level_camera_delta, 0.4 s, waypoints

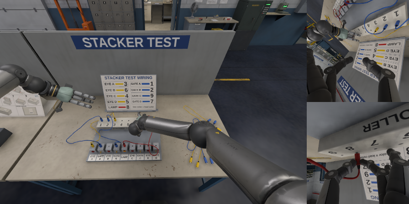R -39 708 530, 25 62 74, -95 -2 33, 6, tips 0 -12 144, 23 77 145, 0 12 146, -23 78 145. L -362 476 478, 72 65 22, -62 49 61, 23, tips 0 21 145, 23 -102 129, 0 -19 147, -23 -99 133. Base. Head 0 45. Camera 790, 0 71 71, 100 0 0

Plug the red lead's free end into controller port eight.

R502514501499500500494t500522489i500501500m500467480r500499500 L500500501500500500501t500500500i500500500m500500500r500497497 B500500500
